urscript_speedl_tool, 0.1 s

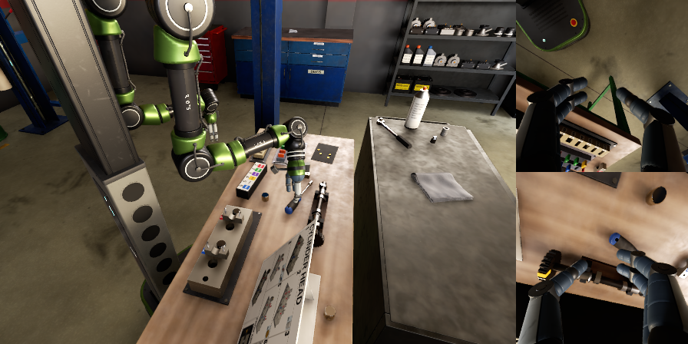R 113 661 708, -1 100 0, -12 -1 99, 42, tips 0 -30 146, 12 29 147, -12 29 147. L -248 696 1194, 0 100 0, -25 0 97, 41, tips 0 30 146, 12 -29 147, -12 -29 147. Base. Camera 1599, -2 62 79, 100 2 0

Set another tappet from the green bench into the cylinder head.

speedl(in_tool([-0.160, -0.227, -0.007, 0.00, 0.00, 0.76]), a=5) # right
rq_move(170) # right
set_thumb([0.000, 0.000, 0.000]) # right
set_index([0.000, 0.000, 0.000]) # right
set_middle([0.000, 0.000, 0.000]) # right
speedl(in_tool([0.004, -0.003, -0.003, 0.00, 0.00, 0.00]), a=5) # left
rq_move(171) # left
set_thumb([0.000, 0.000, 0.000]) # left
set_index([0.000, 0.000, 0.000]) # left
set_middle([0.000, 0.000, 0.000]) # left
set_base([0.000, 0.000, 0.00])
